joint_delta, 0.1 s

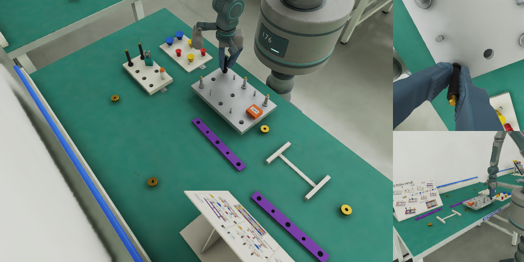R joints 3 36 135 0 9 125, 400 -21 901, 0 0 -100, 78 -62 0, 10. Torso joints 281. Base. Camera 942 549 1652, -31 -45 -84, -79 61 -3

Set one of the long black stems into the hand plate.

R499511499495490506490 B500500500
